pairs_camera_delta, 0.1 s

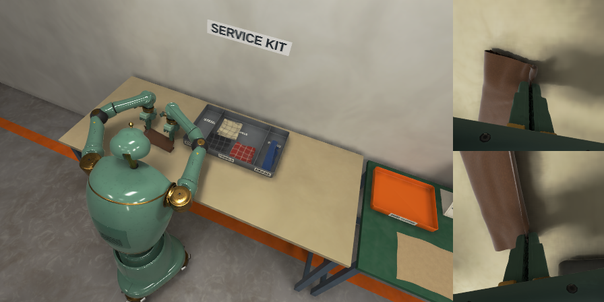R -341 -79 1616, -15 77 62, 39 -53 75, 3. L -498 -154 1662, -16 77 62, 40 -52 76, 2. Base. Camera 1287, 7 -62 -78

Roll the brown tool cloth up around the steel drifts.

R: position x=+0 y=+7 z=+10 rotation rx=-0.9 ry=-0.2 rz=+0.1 grip=+2 | L: position x=-2 y=+7 z=+11 rotation rx=-0.7 ry=-0.7 rz=+0.6 grip=-2 | base forward=+0 left=+0 turn_left=+0.0
